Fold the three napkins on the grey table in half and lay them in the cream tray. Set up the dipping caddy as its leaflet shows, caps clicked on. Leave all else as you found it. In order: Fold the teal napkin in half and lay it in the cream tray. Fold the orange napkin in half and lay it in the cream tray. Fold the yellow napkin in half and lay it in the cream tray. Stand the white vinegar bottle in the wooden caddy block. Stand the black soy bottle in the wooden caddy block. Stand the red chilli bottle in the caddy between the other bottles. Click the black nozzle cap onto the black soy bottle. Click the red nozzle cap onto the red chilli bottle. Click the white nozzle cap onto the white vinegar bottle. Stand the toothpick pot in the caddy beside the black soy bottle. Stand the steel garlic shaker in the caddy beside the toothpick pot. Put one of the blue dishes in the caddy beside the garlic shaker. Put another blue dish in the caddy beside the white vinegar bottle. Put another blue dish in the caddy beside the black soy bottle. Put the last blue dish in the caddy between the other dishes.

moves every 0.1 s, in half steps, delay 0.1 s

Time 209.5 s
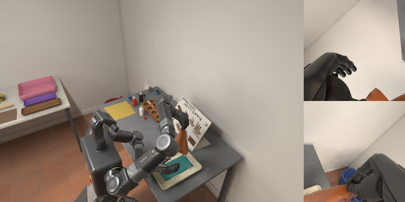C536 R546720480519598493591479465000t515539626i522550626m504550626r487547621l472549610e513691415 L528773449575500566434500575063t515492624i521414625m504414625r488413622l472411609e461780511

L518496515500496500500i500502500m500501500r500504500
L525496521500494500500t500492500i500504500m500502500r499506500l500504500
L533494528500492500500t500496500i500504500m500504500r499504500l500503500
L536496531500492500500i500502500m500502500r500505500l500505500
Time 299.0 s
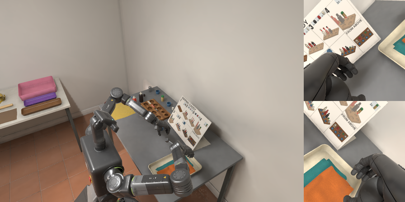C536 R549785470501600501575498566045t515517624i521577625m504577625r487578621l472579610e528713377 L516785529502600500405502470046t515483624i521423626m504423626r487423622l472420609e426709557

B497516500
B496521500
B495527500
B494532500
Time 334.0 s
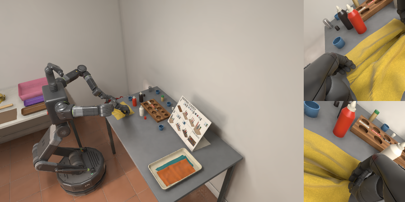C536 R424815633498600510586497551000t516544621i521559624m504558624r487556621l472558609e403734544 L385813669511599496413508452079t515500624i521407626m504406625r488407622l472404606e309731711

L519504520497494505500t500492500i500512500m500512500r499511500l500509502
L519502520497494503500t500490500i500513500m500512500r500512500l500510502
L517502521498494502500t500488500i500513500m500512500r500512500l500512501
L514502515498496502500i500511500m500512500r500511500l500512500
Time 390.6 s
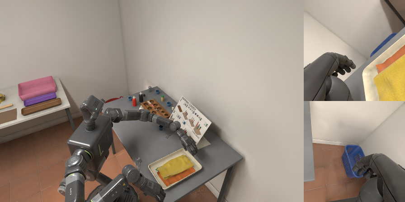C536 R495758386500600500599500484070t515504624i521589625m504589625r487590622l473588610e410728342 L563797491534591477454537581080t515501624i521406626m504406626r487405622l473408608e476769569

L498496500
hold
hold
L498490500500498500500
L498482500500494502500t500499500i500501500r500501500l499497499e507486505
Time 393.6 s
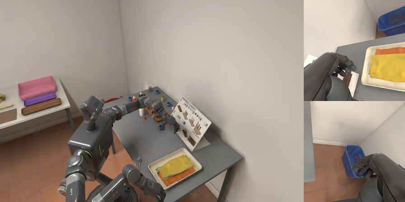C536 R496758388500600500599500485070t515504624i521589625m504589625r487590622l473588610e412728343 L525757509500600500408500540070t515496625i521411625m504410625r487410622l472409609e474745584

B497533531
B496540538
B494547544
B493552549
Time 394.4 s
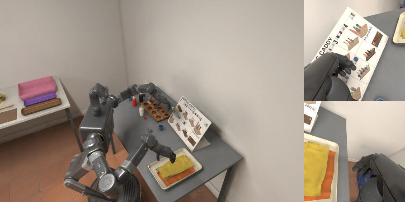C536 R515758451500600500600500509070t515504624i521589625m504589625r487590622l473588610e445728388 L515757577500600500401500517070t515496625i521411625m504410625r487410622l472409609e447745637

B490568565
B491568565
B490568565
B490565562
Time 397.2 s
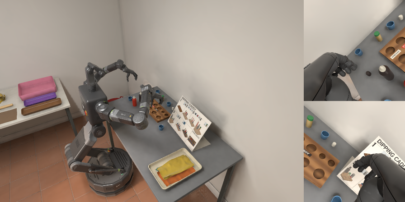C536 R503757594500600500582500557096t515491624i523604625m506602626r489543588l478546597e474728503 L440757702500600500406500466071t515496625i521411625m504410625r487410622l472409609e352745720

Rl500499476
Rr501500498l500501491
Rr500500498l500501496
Rr500500498l500501497 Lt500502500i500497500m500499500r500501500
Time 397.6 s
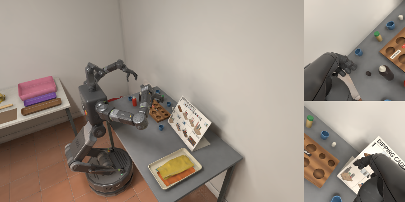C536 R503757594500600500582500557096t515488623i523606624m507606626r490540570l478538562e474728503 L440757702500600500406500466071t515496625i521411625m504410625r487410622l472409609e352745720

Rr500500498 Lt500507500i501492500m501495500r500516497l501507502
Rr500500498l501500499 Lt500512499i502490500m502489500r501541479l504533498
Rr500500498 Lt500513499i502487499m502486500r502546455l507552477
Lt500509498m501489500r502529451l505541456
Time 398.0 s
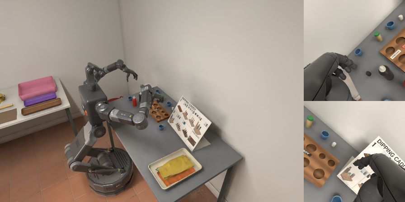C536 R503757594500600500582500557096t515488623i523606624m507606626r490540567l479539560e474728503 L440757702500600500406500466088t515505624i522401625m505402626r488442610l475432610e352745720

Lm501494500r501510471l501517458
Lr501501491l500501476
Lr501500498
Lt502501500r500499496l501499495
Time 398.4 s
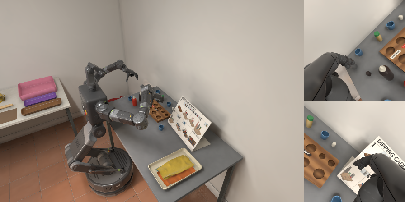C536 R503757594500600500582500557096t515488623i523606624m507606626r490540566l479539559e474728503 L440757702500600500406500466096t515511623i523394624m506394626r490460571l478462564e352745720

R498508500e505526505 L500508500e506520501
R500526500e513560512 L500526500r500500498l500500498e513546501
R500548500e518590515 L500548500t499500500r500500499e519570502
R502558500498500502500e518600517 L500558500498500502500e519580502
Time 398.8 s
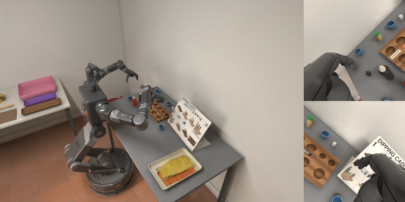C536 R503760594500600500582500557096t515488623i523606624m507606626r490540566l479539559e475733504 L440759702500600500406500466096t517512623i523394624m507394626r490460567l479461560e353749720

R500562500e516596515 L500560500e515576503
R498552500e515584513 L500552500e513566503
R498546498e513574512 L498546498e511562506
R498538498e515568511 L498538498e514558507
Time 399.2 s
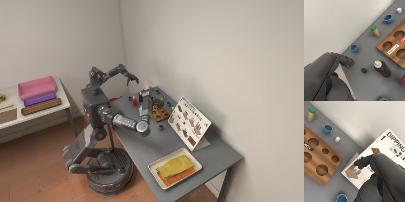C536 R503772594499600499582502557096t515488623i523606624m507606626r490540566l479539559e478751506 L441771702499600499406499465096t515512623i523394624m507394626r490460566l478461560e356763720

R498540498e515574513 L498540498e516562507
R498532498502500498500e518574518 L498534498502500500500e520558508
R498520498e519568520 L495518497e522550507
R496502499e512542518 L495502497e517528504
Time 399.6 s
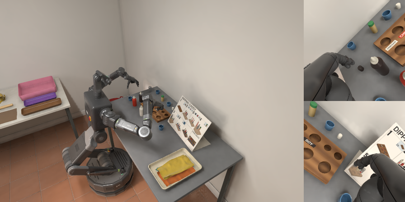C536 R503779594499600500582501557096t515488623i523606624m507606626r490540566l479539559e481765508 L441779702499600499406499466096t515512623i523394624m507394626r490460566l478461560e359775722

R496494499
hold
L498500498500500500500
hold
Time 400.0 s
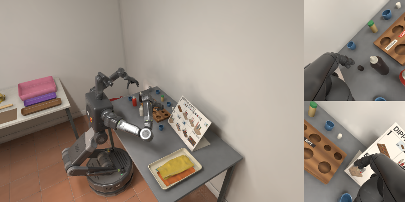C536 R503780594500600500582500557096t515488623i523606624m507606626r490540566l479539559e482770511 L440779702500600500406500466096t515512623i523394624m507394626r490460566l478461560e361778722

L500500500
hold
L498500498
hold
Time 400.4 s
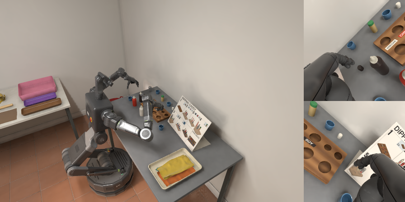C536 R503780594500600500582500557096t515488623i523606624m507606626r490540566l479539559e482770511 L440780702500600500406500465096t515512623i523394624m507394626r490460566l478461560e361778722

hold
hold
hold
hold
hold
hold
hold
hold
hold
hold
hold
hold
hold
hold
hold
R498498498
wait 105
Rt500503501i500499500
R493504504i500497501m500497500
R484510512500498500500t500505502i500498501m500498500
R469522527500494500500t500503501i500497501m500496500
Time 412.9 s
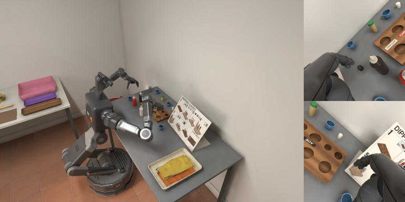C536 R503780594500600500582500557096t515490624i523604625m507605626r490540566l479539559e482771511 L440780702500600500406500465096t515512623i523394624m507394626r490460566l478461560e361778722

R457530538500492498500t500505501i500497501m499500500
R445538549500492498500t500509502i500495501m500498500r500501498l500500498
R438540555500492500500t500503500i501499500m500496500r500500499l500500501
R437542557500492500500t500501499i501499499l500500501
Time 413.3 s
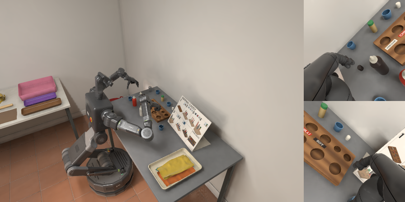C536 R494787602500600500579500561087t515498626i523598627m506602626r490540565l479539558e485775518 L440780702500600500406500465096t515512623i523394624m507394626r490460566l478461560e361778722

R437542557500490500500t500499499i500499499m500496500r500500501l500500501
R436540555500490500500t500502499i500498499m500496500
R434540555500490500500t500504500i500496500m500496500
R430542556500490500500t500504500i500496500m500496500
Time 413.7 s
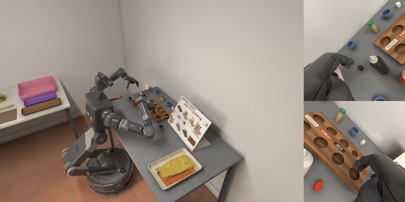C536 R482795613500600500575500566082t515499625i524596625m506597626r490540566l479539560e487780530 L440780702500600500406500465096t515512623i523394624m507394626r490460566l478461560e361778722

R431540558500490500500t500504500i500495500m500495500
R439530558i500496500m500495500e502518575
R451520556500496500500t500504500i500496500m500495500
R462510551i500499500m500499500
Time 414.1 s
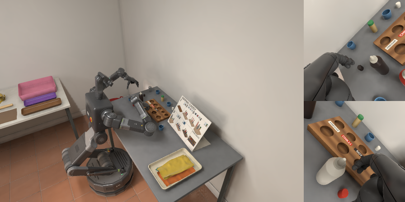C536 R470803625500600499571500570072t515503625i524591626m506591626r490540566l479539560e488784545 L440780702500600500406500465096t515512623i523394624m507394626r490460566l478461560e361778722

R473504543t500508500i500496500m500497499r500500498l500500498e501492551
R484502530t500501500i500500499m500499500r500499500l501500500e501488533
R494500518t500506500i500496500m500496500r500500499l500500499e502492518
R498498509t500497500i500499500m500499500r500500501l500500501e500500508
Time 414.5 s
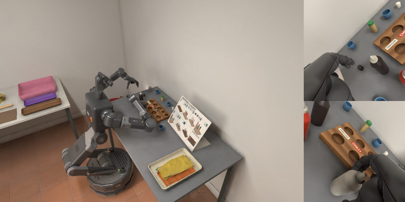C536 R466804633500600499571500570064t515508625i524588625m506588625r490540565l479539559e488783553 L440780702500600500406500465096t515512623i523394624m507394626r490460566l478461560e361778722

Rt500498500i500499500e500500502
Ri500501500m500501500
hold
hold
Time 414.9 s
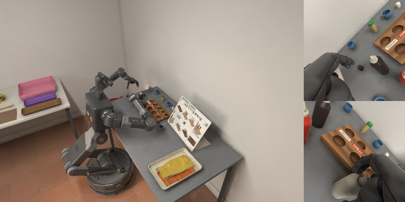C536 R466804634500600499571500571064t515507625i524587625m506587625r490540566l478539560e487783554 L440780702500600500406500465096t515512623i523394624m507394626r490460566l478461560e361778722

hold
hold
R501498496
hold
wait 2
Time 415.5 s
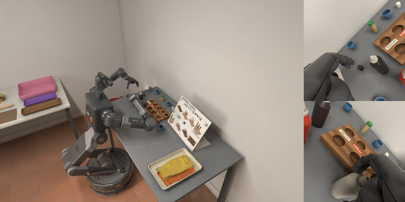C536 R466804634500600499571500570065t515507625i524587625m506587625r490540566l478539560e488783553 L440780702500600500406500465096t515512623i523394624m507394626r490460566l478461560e361778722

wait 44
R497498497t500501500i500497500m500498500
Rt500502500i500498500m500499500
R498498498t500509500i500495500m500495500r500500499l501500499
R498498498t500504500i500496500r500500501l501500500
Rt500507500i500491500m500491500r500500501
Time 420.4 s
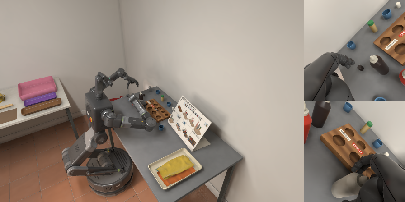C536 R466804634500600499571500570060t515509625i524585625m506585625r490540566l479539559e487783553 L440780702500600500406500465096t515512623i523394624m507394626r490460566l478461560e361778722

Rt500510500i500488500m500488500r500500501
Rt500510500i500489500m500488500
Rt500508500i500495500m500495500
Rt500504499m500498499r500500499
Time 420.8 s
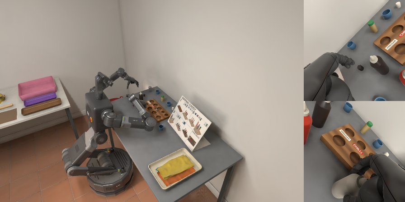C536 R466804634500600499571500570040t515518625i524573626m506574626r490540566l479539560e487783554 L440780702500600500406500465096t515512623i523394624m507394626r490460566l478461560e361778722

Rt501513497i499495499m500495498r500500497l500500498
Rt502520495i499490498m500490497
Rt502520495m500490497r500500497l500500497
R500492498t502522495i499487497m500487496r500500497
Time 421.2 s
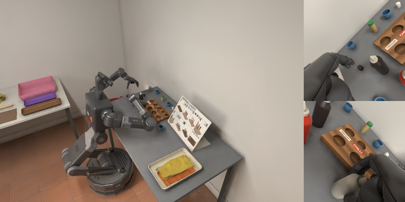C536 R465804634500600499571500571039t515520624i524574626m506574625r490540564l479539558e487783554 L440780702500600500406500465096t515512623i523394624m507394626r490460566l478461560e361778722

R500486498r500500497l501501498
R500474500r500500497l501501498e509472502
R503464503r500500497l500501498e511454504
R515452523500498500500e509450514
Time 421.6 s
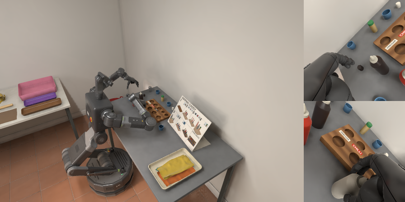C536 R465802634500600499571500571038t515520624i525573625m507574625r490540561l479540555e488781554 L440780702500600500406500465096t515512623i523394624m507394626r490460566l478461560e361778722

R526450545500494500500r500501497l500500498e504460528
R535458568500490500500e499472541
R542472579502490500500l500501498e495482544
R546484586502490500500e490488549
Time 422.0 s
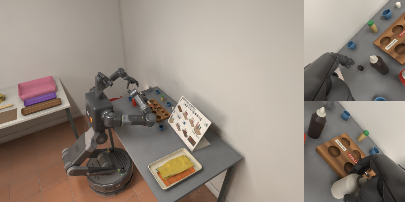C536 R470794642500600499568501573038t515520624i525573625m507574625r491541558l479540553e489773559 L440780702500600500406500465096t515512623i523394624m507394626r490460566l478461560e361778722

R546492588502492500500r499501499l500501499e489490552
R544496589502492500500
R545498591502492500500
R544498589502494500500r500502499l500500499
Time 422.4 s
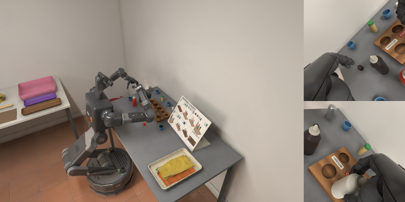C536 R480792661499600499563501577038t515520624i525573625m507574625r490542556l478542552e486770572 L440780702500600500406500465096t515512623i523394624m507394626r490460566l478461560e361778722

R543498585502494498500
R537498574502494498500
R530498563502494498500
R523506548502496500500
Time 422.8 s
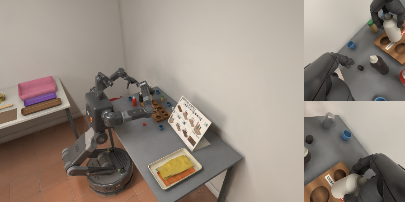C536 R488793677500600499560501580038t515520624i525573625m507574625r490543556l478542551e481767584 L440780702500600500406500465096t515512623i523394624m507394626r490460566l478461560e361778722

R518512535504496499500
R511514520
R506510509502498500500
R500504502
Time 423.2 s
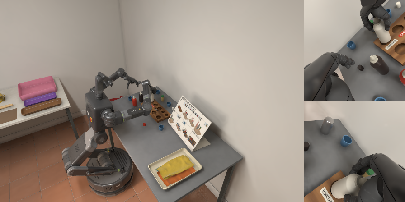C536 R491795684500600500558501581038t515520624i525573625m507574625r490543556l478542551e479768587 L440780702500600500406500465096t515512623i523394624m507394626r490460566l478461560e361778722

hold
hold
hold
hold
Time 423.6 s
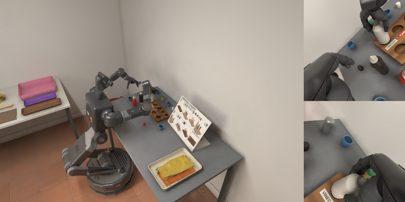C536 R492796684500600500558500582038t515520624i525573625m507574625r490543556l478542551e479768588 L440780702500600500406500465096t515512623i523394624m507394626r490460566l478461560e361778722

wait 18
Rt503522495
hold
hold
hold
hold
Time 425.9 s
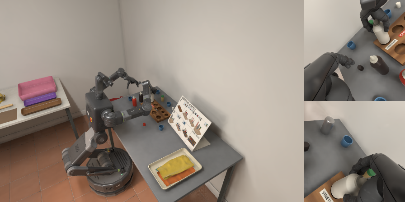C536 R492796684500600500558500582038t516520624i525573625m507573625r490543556l478542551e479768588 L440780702500600500406500465096t515512623i523394624m507394626r490460566l478461560e361778722

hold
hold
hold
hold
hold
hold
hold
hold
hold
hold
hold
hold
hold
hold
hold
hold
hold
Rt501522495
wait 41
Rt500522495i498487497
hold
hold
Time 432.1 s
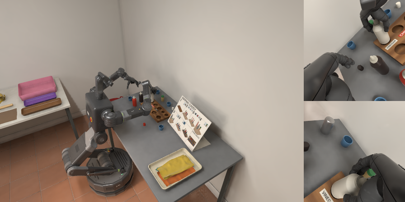C536 R492796684500600500558500582038t516520624i524573625m507573625r490543556l478542551e479768588 L440780702500600500406500465096t515512623i523394624m507394626r490460566l478461560e361778722

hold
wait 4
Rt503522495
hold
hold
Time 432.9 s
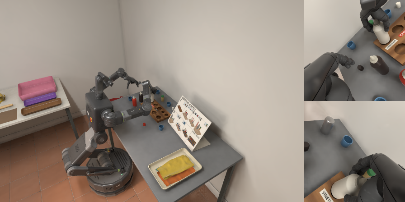C536 R492796684500600500558500582038t515519624i524572625m507573625r490543556l478542551e479768588 L440780702500600500406500465096t515512623i523394624m507394626r490460566l478461560e361778722

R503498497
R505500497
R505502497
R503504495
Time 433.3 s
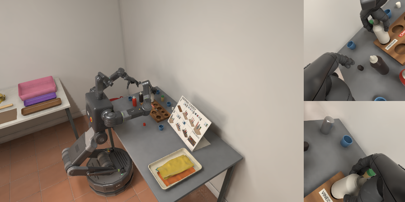C536 R492796684500600500558500582038t515519624i524572625m507573625r490543556l478542551e479769588 L440780702500600500406500465096t515512623i523394624m507394626r490460566l478461560e361778722

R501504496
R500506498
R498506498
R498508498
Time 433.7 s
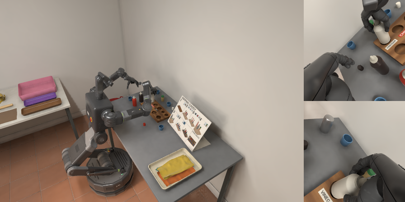C536 R493798684500600500558500582038t515519624i524572625m507573625r490543556l478542551e479769587 L440780702500600500406500465096t515512623i523394624m507394626r490460566l478461560e361778722

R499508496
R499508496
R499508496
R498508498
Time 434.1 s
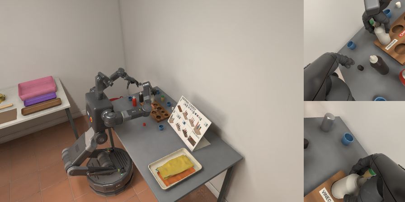C536 R493800684500600500558500582038t515519624i524572625m507573625r490543556l478542551e479771587 L440780702500600500406500465096t515512623i523394624m507394626r490460566l478461560e361778722

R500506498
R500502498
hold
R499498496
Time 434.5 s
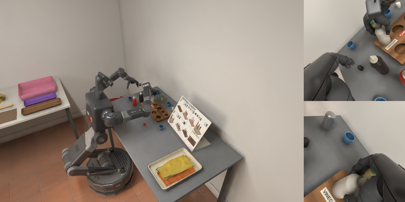C536 R493802684500600500558500582038t515519624i524572625m507573625r490543556l478542551e479772587 L440780702500600500406500465096t515512623i523394624m507394626r490460566l478461560e361778722

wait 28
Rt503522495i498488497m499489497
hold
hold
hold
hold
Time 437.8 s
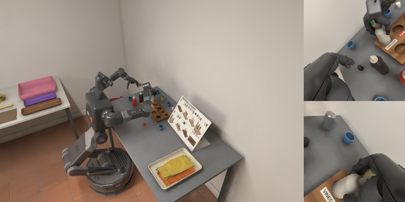C536 R493802684500600500558500582038t516519625i524572625m506573625r490543556l478542551e479772587 L440780702500600500406500465096t515512623i523394624m507394626r490460566l478461560e361778722

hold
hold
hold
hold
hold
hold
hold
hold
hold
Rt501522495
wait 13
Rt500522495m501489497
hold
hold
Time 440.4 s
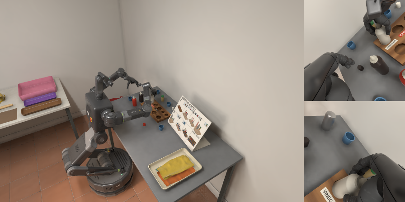C536 R493802684500600500558500582038t515519624i524572625m506573625r490543556l478542551e479772587 L440780702500600500406500465096t515512623i523394624m507394626r490460566l478461560e361778722

hold
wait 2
Rt501516497i498491498m499492498 Lt500497501i501503501m500503500
R497498497t500505500i500498500m500498500
R497494497t500499500i500501500m500501500e502492500
